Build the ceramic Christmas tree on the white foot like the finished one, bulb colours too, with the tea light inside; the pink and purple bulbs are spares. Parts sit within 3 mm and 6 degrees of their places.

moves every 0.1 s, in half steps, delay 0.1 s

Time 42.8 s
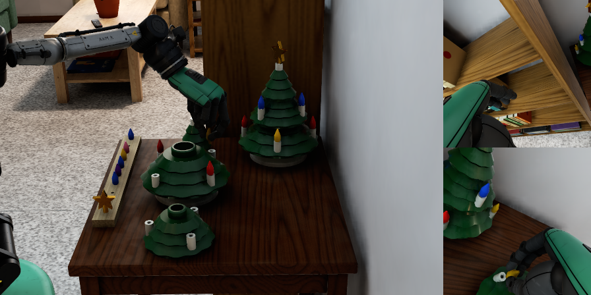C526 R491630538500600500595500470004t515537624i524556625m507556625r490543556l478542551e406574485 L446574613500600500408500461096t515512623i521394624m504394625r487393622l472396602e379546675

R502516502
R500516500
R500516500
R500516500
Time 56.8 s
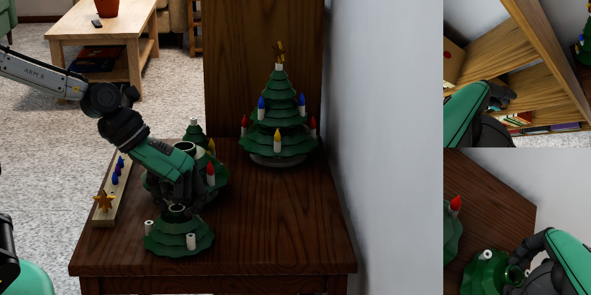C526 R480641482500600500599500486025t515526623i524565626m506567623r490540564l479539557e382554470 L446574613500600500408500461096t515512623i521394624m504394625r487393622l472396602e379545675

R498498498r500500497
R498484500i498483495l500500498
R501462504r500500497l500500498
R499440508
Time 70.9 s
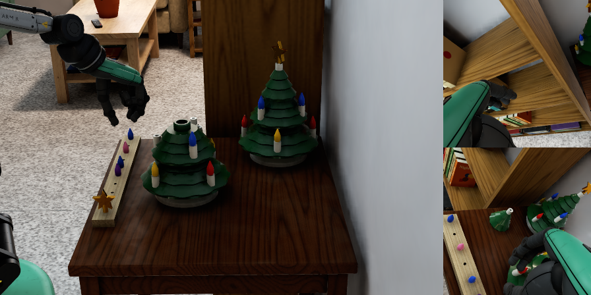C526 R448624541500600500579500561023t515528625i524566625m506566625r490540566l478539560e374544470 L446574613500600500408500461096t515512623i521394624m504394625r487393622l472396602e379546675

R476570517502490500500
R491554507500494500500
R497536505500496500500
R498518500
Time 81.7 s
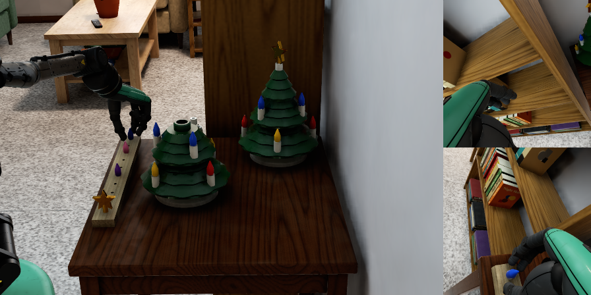C526 R444648581499600500561500579023t515528624i524566625m506566626r490540566l479539559e402580484 L446574613500600500408500461096t515512623i521394624m504394625r487393622l472396602e379546675

hold
Rt500505500i500497501m500495500
hold
Rt500505500i500496500m500494500
Rt500505500i500494500m500494500
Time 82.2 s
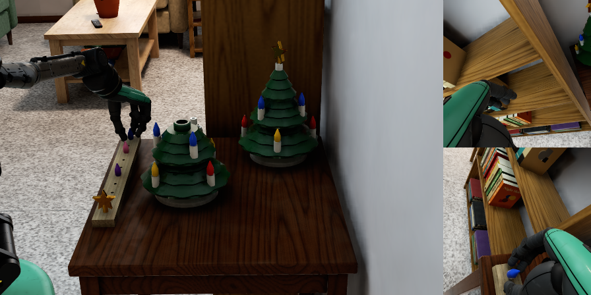C526 R444648581500600500561500579017t515531624i524564626m506562626r490540566l479539559e401580484 L446574613500600500408500461096t515512623i521394624m504394625r487393622l472396602e379546675

Rt500504500i500494500m501494500
Rt500504500i499494500m501494500
Rt500505500i499493500m500494500
Rt500502499i499498499m500498499
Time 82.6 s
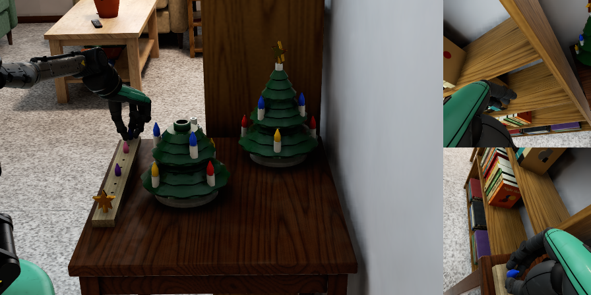C526 R444648581500600500561500579007t515535625i524558626m507556626r490540566l479539559e401580484 L446574613500600500408500461096t515512623i521394624m504394625r487393622l472396602e379546675

Rt500506498i499497499m499497498r500500499l500500499
Rt501511496i499496498m499496497r500500497l501500497
Rt501513496i499494498m499495497
Rt501510497i499495498r500500497
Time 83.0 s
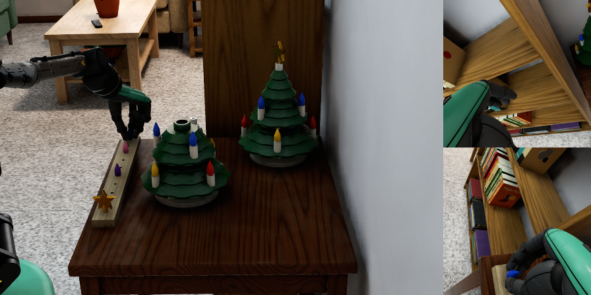C526 R444648581500600500561500579005t515536624i524557626m506555626r490540565l479539558e401580484 L446574613500600500408500461096t515512623i521394624m504394625r487393622l472396602e379546675

R500496500t500508498i499494498m500496499r500500497l501501497
R498486500
R505474495500506500500m501497499r500500497
R514466484500514500500r500500497l500500498
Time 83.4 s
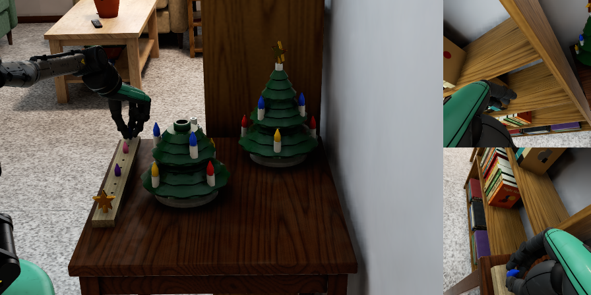C526 R444647581500600500561500579003t515537624i524557626m506554626r490540561l479540555e401580483 L446574613500600500408500461096t515512623i521394624m504394625r487393622l472396602e379546675

R526460470500522500500
R539460458500530500500
R548460449500536500500r499501498l500501499
R549462447500536500500
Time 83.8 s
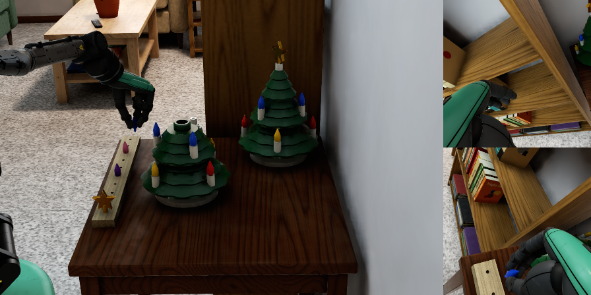C526 R450638575500600500573500569004t515537625i524557626m507554626r491540558l479540553e400575481 L446574613500600500408500461096t515512623i521394624m504394625r487393622l472396602e379546675

R549462447500536500500
R549462447500536500500t501509497m499496498r500501499l500501499
R549464445500536500500
R549466445500536500500t501510497r500501499
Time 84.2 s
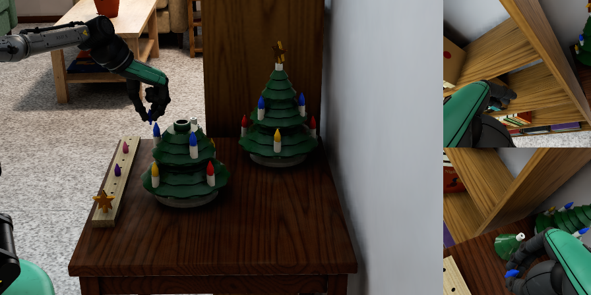C526 R461630563500600500588500547004t515537624i524557626m507554626r490541557l479541552e397569478 L446574613500600500408500461096t515512623i521394624m504394625r487393622l472396602e379546675

R549466445500536500500i498494498r500502499
R551466445500536500500t501508498m500497499
R551468445498534500500
R551468445498536498500
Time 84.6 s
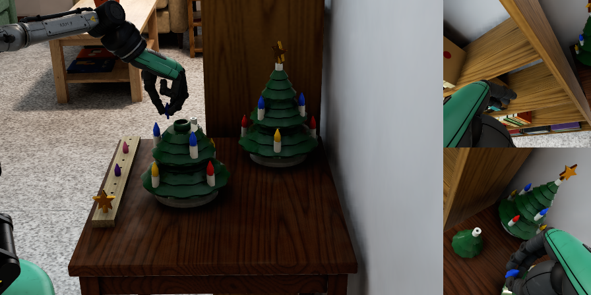C526 R471622551499600501598500521003t515537624i524557626m506554625r490543556l478542551e396567477 L446574613500600500408500461096t515512623i521394624m504394625r487393622l472396602e379546675

R551472445500536498500
R547478447500532500500
R539488458500526500500
R525502474500518500500
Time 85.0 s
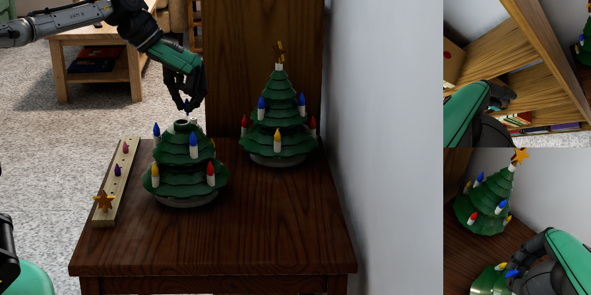C526 R482616539500600500600500496004t515537625i524557626m506554626r490543556l478542551e398567478 L446574613500600500408500461096t515512623i521394624m504394625r487393622l472396602e379546675

R512510486498510498500
hold
hold
R498502500500500500500
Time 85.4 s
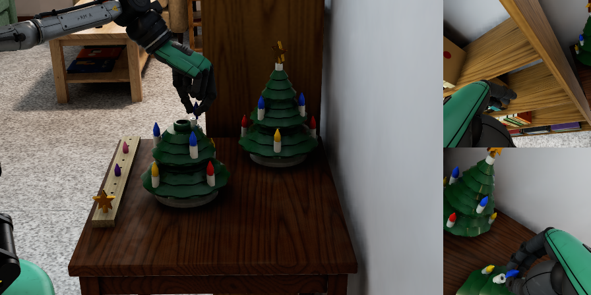C526 R486616536500600500599500487004t515537625i524557626m506554626r490543556l478542551e399569479 L446574613500600500408500461096t515512623i521394624m504394625r487393622l472396602e379546675

hold
R500504500
R500510498
R500514498
R500516498t500508497i499494498m500498499
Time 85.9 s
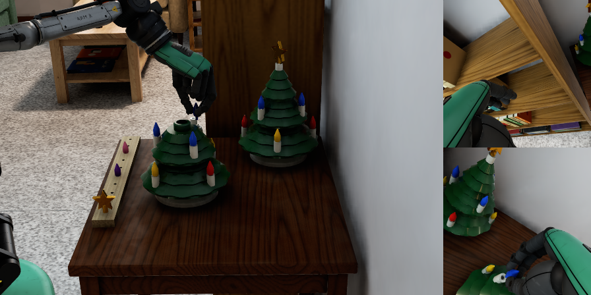C526 R486617536500600500599500487004t515537625i524557626m506554626r490543556l478542551e399569479 L446574613500600500408500461096t515512623i521394624m504394625r487393622l472396602e379546675

R500516500
R500516500
R500514500
R498514500
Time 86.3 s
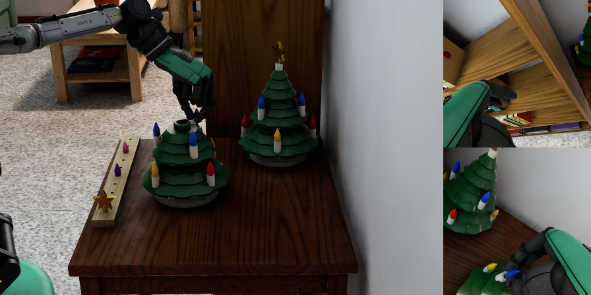C526 R486620535500600500599500487004t515537624i524557626m506554626r490543556l478542551e399569479 L446574613500600500408500461096t515512623i521394624m504394625r487393622l472396602e379546675

R498512500
R498510500
hold
hold
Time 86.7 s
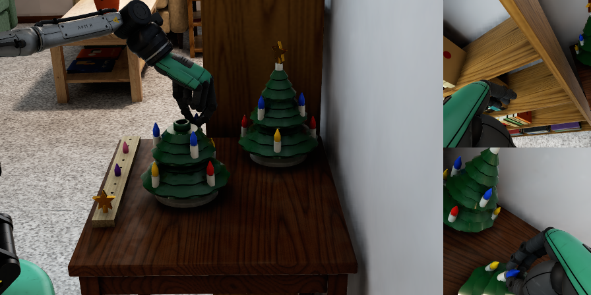C526 R486622535500600500599500487004t515537624i524557626m506554626r490543556l478542551e399569479 L446574613500600500408500461096t515512623i521394624m504394625r487393622l472396602e379546675

hold
R500502500t500504499i499497499m500499499
Rt499500500i500499500m500499500
Rt500499500i500501500m500501500
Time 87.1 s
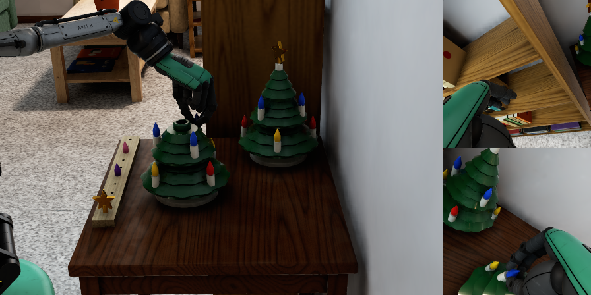C526 R486622535500600500599500487004t515537624i524557626m506555626r490543556l478542551e399570479 L446574613500600500408500461096t515512623i521394624m504394625r487393622l472396602e379546675

R500500500t500498500i500502500m500502500
R500490500t500498500i500503500m500503500
R498478500t500497500i500503500m500504500
R498464502500496500500t500492500i500508500m500510500r500498503l500499501
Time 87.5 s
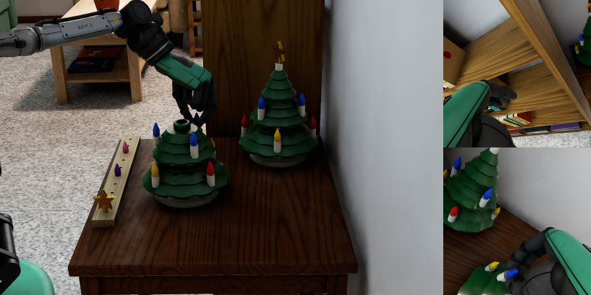C526 R486621535500600500599500487008t515535624i524559626m506556626r490543556l478542551e399569479 L446574613500600500408500461096t515512623i521394624m504394625r487393622l472396602e379546675

R497458510500492500500t500492500i500508500m500511500r500497504l500498505
R494468531500482500500i500506499m500508500r500499505l500499504
R491486556500474500500r500499503l500499503e516502512
R490506572500468500500t501499500r500500502l500500502
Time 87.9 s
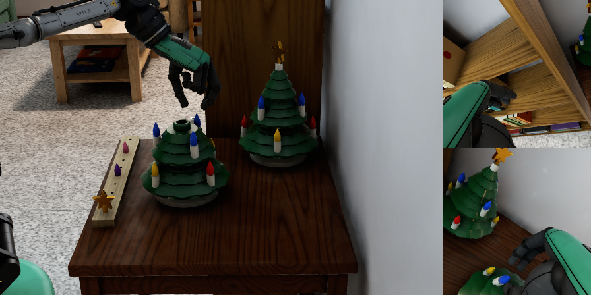C526 R485613538500600500600500494025t514527624i524567626m506567626r490541560l478540555e399568479 L446574612500600500408500461096t515512623i521394624m504394625r487393622l472396602e379546675

R491516580500466500500r500500502
R489528582500464500500r500500502l501500502
R489532580500464500500r500500502
R488536578500464500500r500500502l501500502
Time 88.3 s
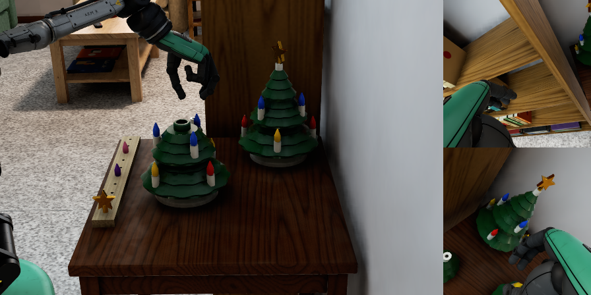C526 R483615555500600500598500519027t515526624i524568625m506568626r490541562l478540557e405573484 L446574613500600500408500461096t515512623i521394624m504394625r487393622l472396602e379546675

R488536576502464500500r500500502
R489538568502468500500r500500502
R492540558500472500500l500499501
R495536537500478500500
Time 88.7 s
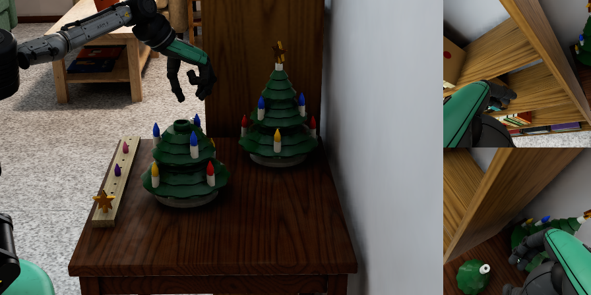C526 R481623571500600500590500543027t515526624i524568625m506568626r490541565l479540559e409579490 L446574613500600500408500461096t515512623i521394624m504394625r487393622l472396602e379545675

R498530516500486500500
hold
hold
R500502500
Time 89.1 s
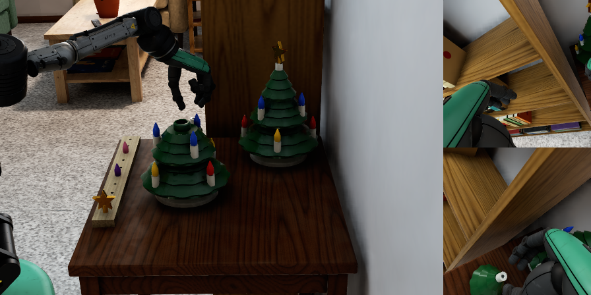C526 R480629576499600500585501553027t515526624i524568625m506568626r490541566l479539559e411582493 L446574613500600500408500461096t515512623i521394624m504394625r487393622l472396602e379545675

hold
hold
hold
R500514502502500498500
R503526504
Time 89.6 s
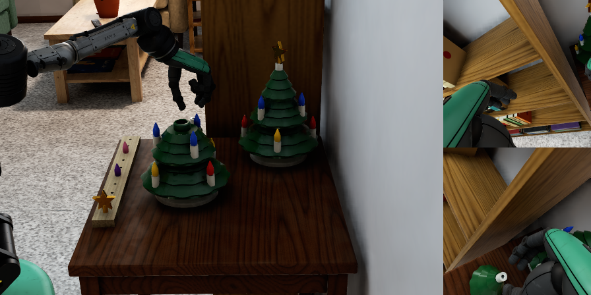C526 R480629576500600500585500553027t515526624i524568625m506568626r490541566l479539559e411582493 L446574613500600500408500461096t515512623i521394624m504394625r487393622l472396602e379546675

R502534502
R500532502
R500530500
R500524500e502498500
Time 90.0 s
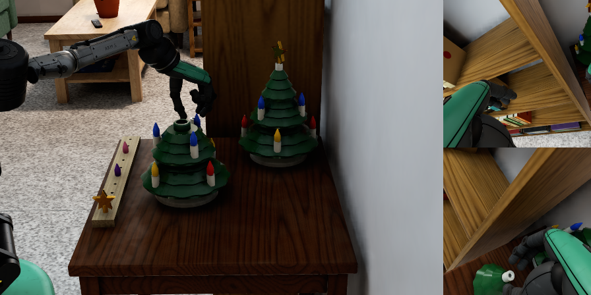C526 R481635577500600500585499553027t515526624i524568625m506568626r490541566l479539559e410584494 L446574613500600500408500461096t515512623i521394624m504394625r487393622l472396602e379546675

R500516500
R500510500
R500506500
hold
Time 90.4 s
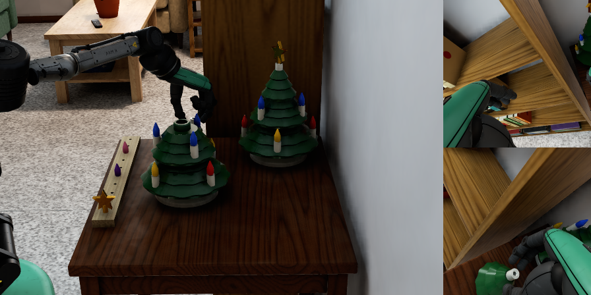C526 R481638577501600500585499553027t515526624i524568625m506568626r490541566l479539559e410584494 L446574613500600500408500461096t515512623i521394624m504394625r487393622l472396602e379546675

hold
Rt500503500i499498500m500496500
Rt500505500i499496500m500494500
Rt500505500i500496500
Rt500505500i500496500m500494499
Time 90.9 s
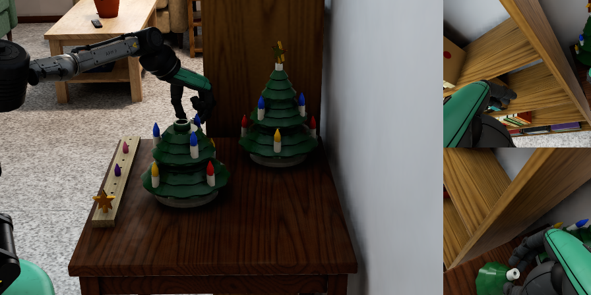C526 R481638577501600500585499553020t515529624i523565625m506564626r490541566l479539559e410585494 L446574613500600500408500461096t515512623i521394624m504394625r487393622l472396602e379546675

Rt500504500i500496500m500494499
Rt500504500i500496500m500495500
Rt500504500i500496500m500495500
R498502500t500502500i500495500m501500500
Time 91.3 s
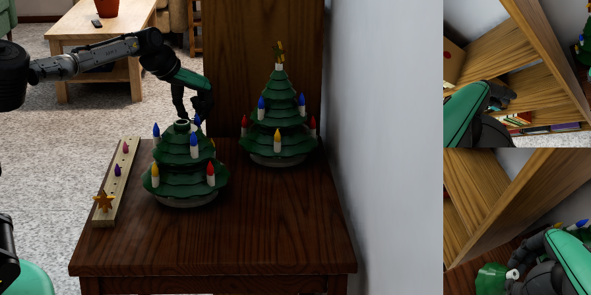C526 R481638577501600500585499553011t515534625i524561625m506558626r490541566l479539559e410585494 L446574613500600500408500461096t515512623i521394624m504394625r487393622l472396602e379546675

Rt500500499i500495500
Ri500495500m500501499
Rt500505499i500499500m499496499
Rt500512497i499498498m499494498r500500498l500501498
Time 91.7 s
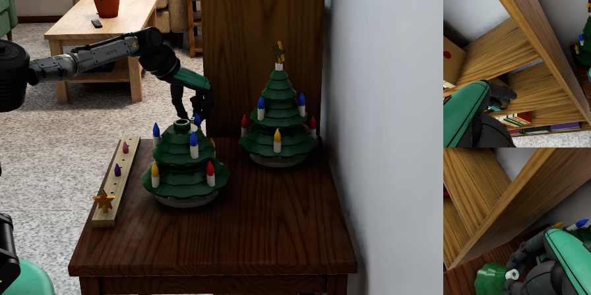C526 R481638577501600500585499553009t515533624i524556626m507558625r490541566l479539559e410584494 L446574613500600500408500461096t515512623i521394624m504394625r487393622l472396602e379546675

R500500500r500500497l501500497
R500492500t501508498m500497499l501501497
R500476500t501508498i499496499m500496499r500500497l501501497
R499454496500502500500t501509497i499495499m500495498r500500497
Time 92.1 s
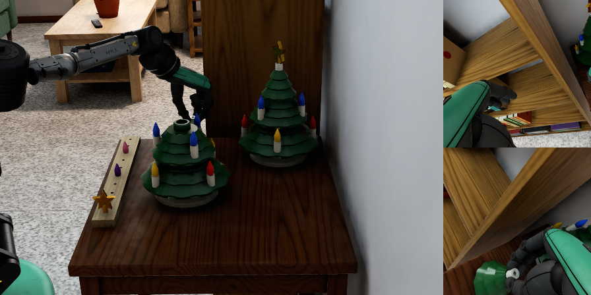C526 R481637577500600500585499553006t515536624i524558625m506557625r490540563l479539557e410584494 L446574613500600500408500461096t515512623i521394624m504394625r487393622l472396602e379546675

R499434492500504500500t501510497l500500498
R500416482500506500500t501511497i499494498m500494497r500500497l500500498
R498408470500506500500t501512496m500493497l500500498
R498408454500506500500t501513495i499493497m500492496r500501497l500501498
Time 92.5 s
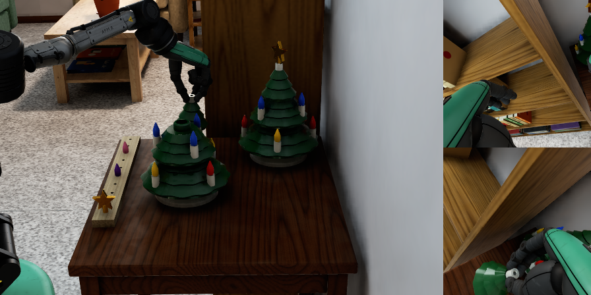C526 R481622574501600501586499550006t516536624i524558625m506556625r491540559l479540554e410580492 L446574613500600500408500461096t515512623i521394624m504394625r487393622l472396602e379546675

R498414440500506502500l500501498
R496426426498506502500
R497438416498506500500i498494498r499501499l500501499
R497452407500506500500
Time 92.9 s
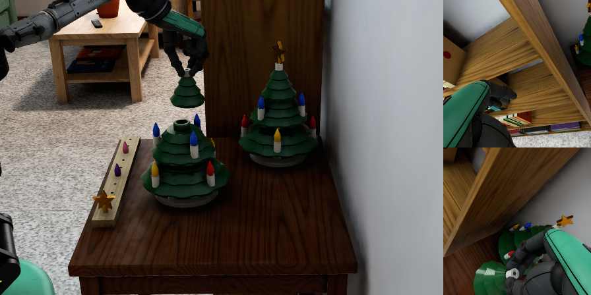C526 R480604560500600500589500546005t516536624i524557625m507556625r491541557l479541552e406572485 L446574613500600500408500461096t515512623i521394624m504394625r487393622l472396602e379546675

R497460404500506502500
R496468400500506502500t501513496r500501499
R498474399500506500500
R498490409498506500500
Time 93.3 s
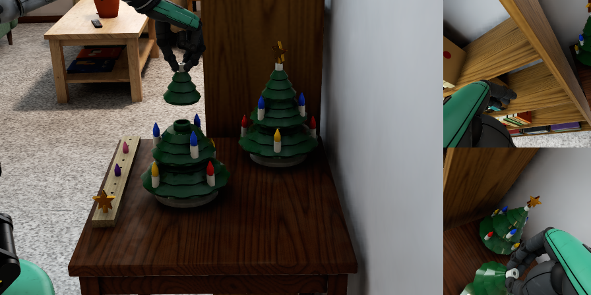C526 R480596539500600501591500542006t516536624i524557625m507556625r490542556l478542551e394562475 L446574613500600500408500461096t515512623i521394624m504394625r487393622l472396602e379546675

R498506426
R498518454500502500500
R499522480500502500500
R499518496
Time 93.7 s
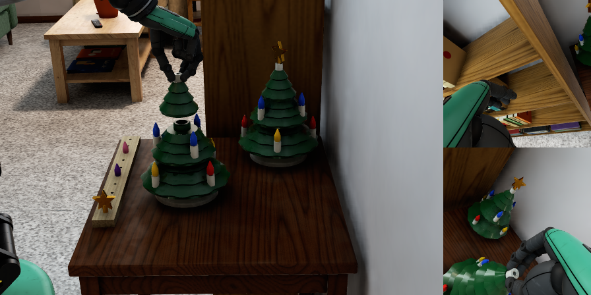C526 R479597525500600500592500540006t516536624i524557625m507556625r490543556l478542551e385554471 L446574612500600500408500461096t515512623i521394624m504394625r487393622l472396602e379546675

R500508500
hold
hold
R502506498498490498500
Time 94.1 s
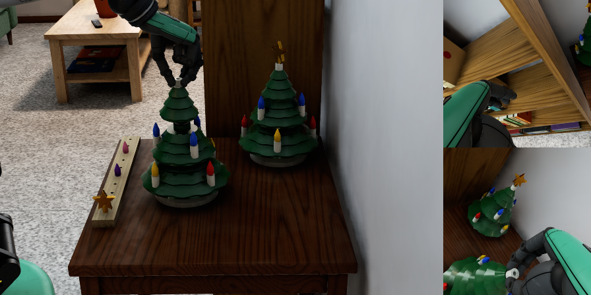C526 R479598525500600500592500539006t516536624i524557625m507556625r490543556l478542551e385554471 L446574613500600500408500461096t515512623i521394624m504394625r487393622l472396602e379546675

R503512495497482496500
R502516498499486496500
R500516498
R500516500
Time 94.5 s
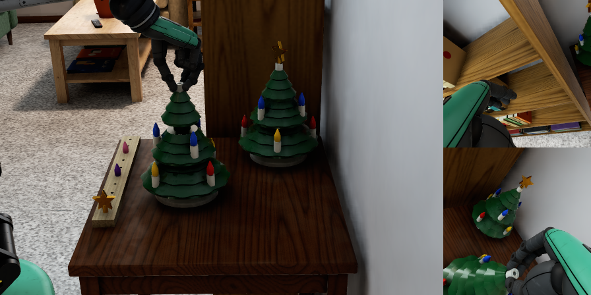C526 R480601525502600499588499547006t516536624i524557625m507556625r490543556l478542551e384554471 L446574612500600500408500461096t515512623i521394624m504394625r487393622l472396602e379546675

R500516500
R500516500
R500514500
R498510500
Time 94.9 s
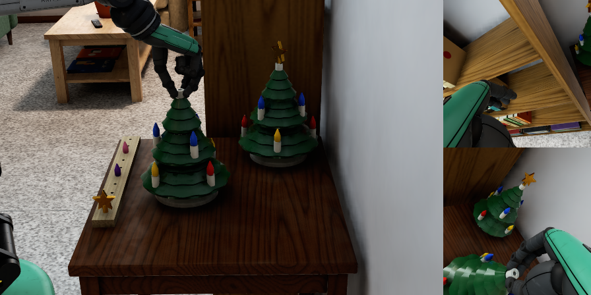C526 R480604525502600499588498547006t516536624i524557625m507556625r490543556l478542551e384554471 L446574613500600500408500461096t515512623i521394624m504394625r487393622l472396602e379546675

hold
hold
hold
R500502500t501507498i500497499m499496498
Rt500501500i500499500m500499500
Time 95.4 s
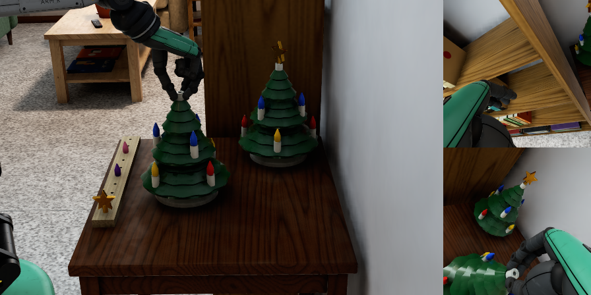C526 R480604525502600499588498547006t516536624i524557625m507556625r490543556l478542551e384554471 L446574613500600500408500461096t515512623i521394624m504394625r487393622l472396602e379546675

Rt500499500i500501500m500501500
R500500500t500498500i500502500m501502500
R500492500t500498500i500503500m500503500
R498480500500498500500t500498500i500503500m500503500
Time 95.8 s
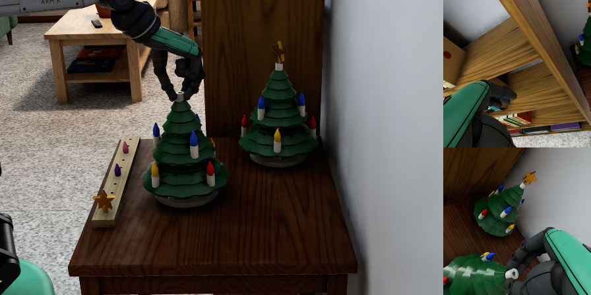C526 R480604525502600499588498547010t516534624i524559625m507558625r490543556l478542551e384554471 L446574613500600500408500461096t515512623i521394624m504394625r487393622l472396602e379546675

R494466497500492502500t500494500i500507500m500508500r500500503l500498502
R486460490500484502500i500505500m500507500r500499504l500499503
R469476478498476500500i500504500r500498507l501498506e473486492
R453500468498470500500m499502500
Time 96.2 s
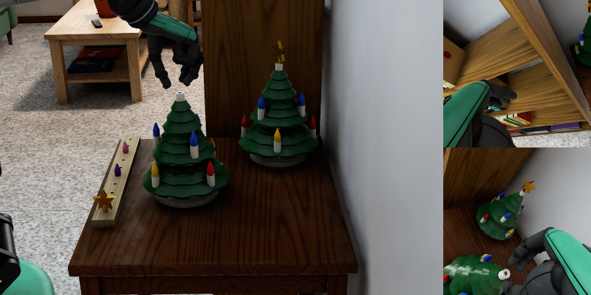C526 R478597523502600500584499555022t515528624i524565625m507565625r490542559l478540554e383553471 L446574613500600500408500461096t515512623i521394624m504394625r487393622l472396602e379546675

R446520463500466500500r500500503l500500503
R446534461500466502500r500500502l500500502
R448542461500466502500r500500502l500500502
R450546462500464502500
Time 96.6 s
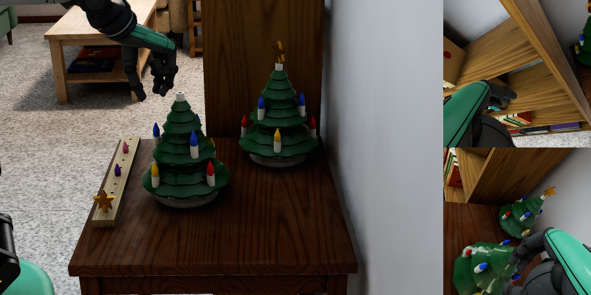C526 R467601515501600500568499573024t515527624i524566625m506566625r490541564l478540558e374548468 L446574612500600500408500461096t515512623i521394624m504394625r487393622l472396602e379546675

R453546464500464500500r500500502
R453550464498464500500r500499501
R453552466498464502500
R455554468498464502500
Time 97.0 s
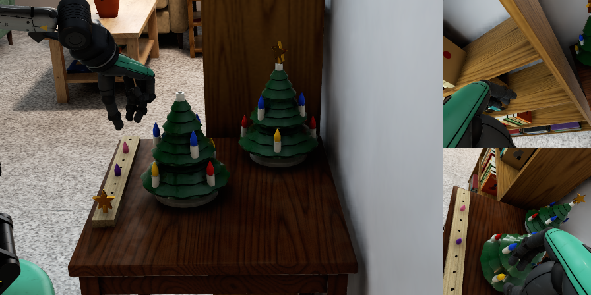C526 R456611508501600500546499589024t515527624i524566625m506566625r490540566l478539559e367548467 L446574613500600500408500461096t515512623i521394624m504394625r487393622l472396602e379546675

R460558471498466502500
R464562473500466500500
R473562479500466500500
R482560486498468502500
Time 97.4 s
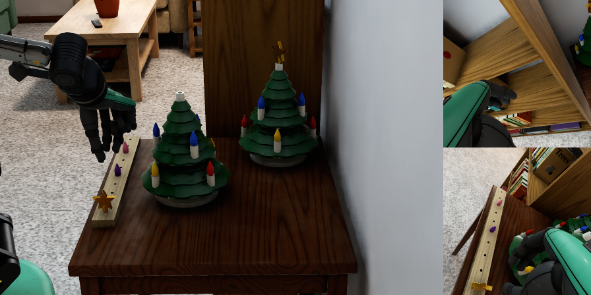C526 R448623501501600501522499597024t515527624i524566625m506566625r490540566l478539559e367550467 L446574613500600500408500461096t515512623i521394624m504394625r487393622l472396602e379546675

R491550491498478502500
R495534497500486500500
R498518500
hold
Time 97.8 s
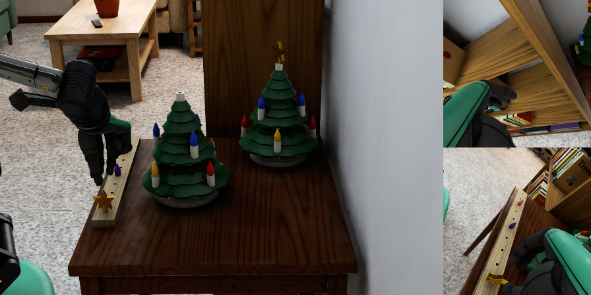C526 R446632500500600501507499600024t515527624i524566625m506566625r490540566l478539559e371553467 L446574613500600500408500461096t515512623i521394624m504394625r487393622l472396602e379546675

hold
hold
R498516502498504500500t500501500
R497530505498506500500t500505499i499498500m500498499
R497538505500504500500t500501500i500499500m500498500
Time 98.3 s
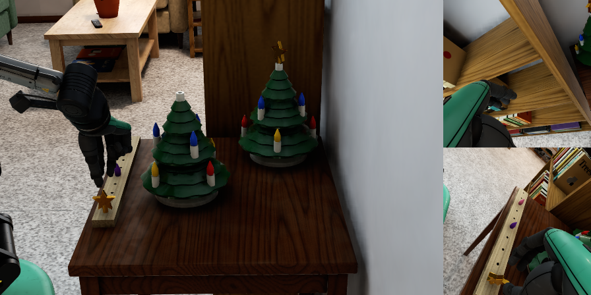C526 R446634500500600500508500600024t515527624i524566625m506566625r490540566l478539559e372553467 L446574613500600500408500461096t515512623i521394624m504394625r487393622l472396602e379546675

R498538502t500504499i500498499m500498499
R500536500t499499500i501500500m500500501
R500530500i500500501
R500522500i500501501
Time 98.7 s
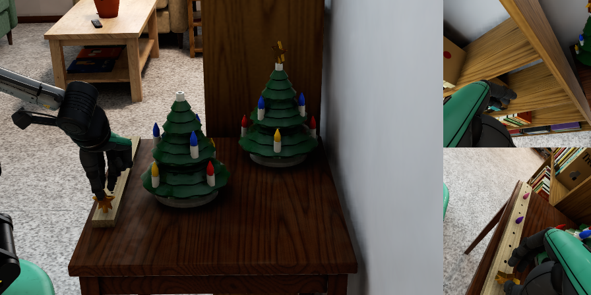C526 R445641501500600500510500599018t515531624i524564625m506564625r490540566l478539559e374554468 L446574612500600500408500461096t515512623i521394624m504394625r487393622l472396602e379546675

R500514500
hold
hold
hold
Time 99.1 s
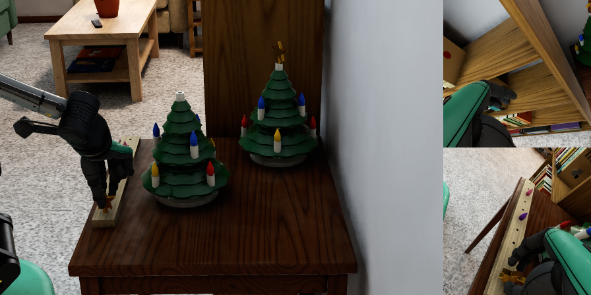C526 R445644501500600500510500599021t515529624i524565626m506565626r490540566l478539559e375555468 L446574613500600500408500461096t515512623i521394624m504394625r487393622l472396602e379546675

Rt500504501i500494500m500494500
hold
Rt500504500i500494499m500494499
Rt500506499i500493499m500494499
Rt500506500i500494500m500494500
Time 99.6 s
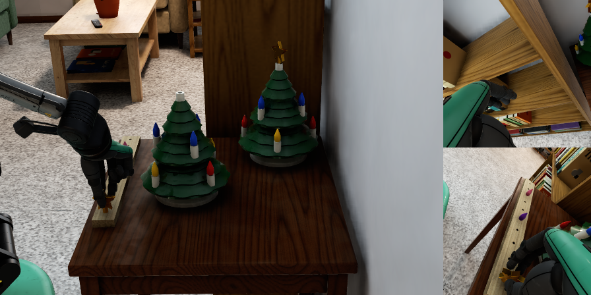C526 R445644501500600500510500599011t515533625i524559625m506559625r490540566l478539559e375555468 L446574613500600500408500461096t515512623i521394624m504394625r487393622l472396602e379546675

Rm500495500
Rt500501500i499500500m500499500
Rt501505498i499498499m500498498r500500499
Rt501510496i499496498m500496497r500500497l500500498
